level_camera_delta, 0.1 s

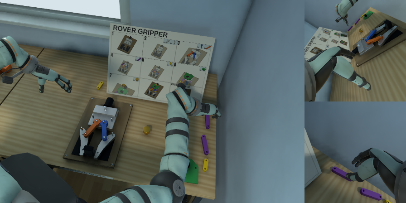R 244 717 518, 24 92 30, 97 -20 -16, 29, tips 12 18 105, 18 60 105, 3 60 105. L -337 646 561, 0 100 0, -100 0 -8, 81, tips 13 10 103, 18 -89 104, 3 -90 105. Base. Camera 785, 3 78 63, 100 -4 0

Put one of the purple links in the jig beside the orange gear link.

R505509508498498506499t500500500 L500500500t500500500i500500500m500500500 B500500500
